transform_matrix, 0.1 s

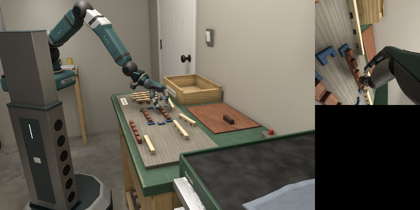R 18 -669 58, -48 -40 -78, 59 -80 5, 10, tips 15 29 124, 15 65 125, 6 43 71. Base. Camera -1049 -1058 465, 88 34 -34, 35 -94 -4
matrix: 0.645 0.592 -0.484 0.018 0.437 -0.805 -0.403 -0.669 -0.627 0.049 -0.777 0.058; gripper: 0.010; thumb: 0.015 0.029 0.124; index: 0.015 0.065 0.125; middle: 0.006 0.043 0.071
base: 0.000 0.000 0.000

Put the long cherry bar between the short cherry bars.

matrix: 0.666 0.589 -0.458 0.036 0.390 -0.798 -0.459 -0.644 -0.635 0.127 -0.762 0.066; thumb: 0.015 0.030 0.124; middle: 0.006 0.043 0.073
